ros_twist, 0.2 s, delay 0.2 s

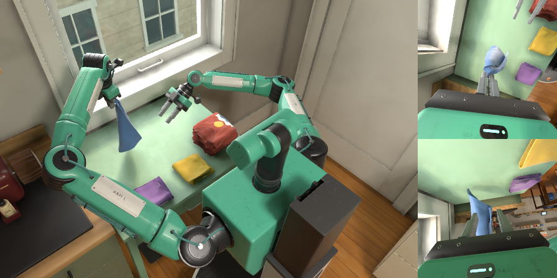R 650 -43 934, -1 82 -57, -100 -1 0, 45. L 694 153 1087, 17 -11 -98, -98 -15 -15, 4. Base. Camera -249 470 1912, 51 -44 -74, -64 -77 1

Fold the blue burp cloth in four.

right_twist: {linear: {x: 0.000, y: 0.000, z: 0.000}, angular: {x: 0.00, y: 0.00, z: 0.00}}
right_gripper: {position: 0.045}
left_twist: {linear: {x: 0.000, y: 0.000, z: 0.000}, angular: {x: 0.00, y: 0.00, z: 0.00}}
left_gripper: {position: 0.006}
cmd_vel: {linear: {x: 0.000, y: 0.000}, angular: {z: 0.00}}
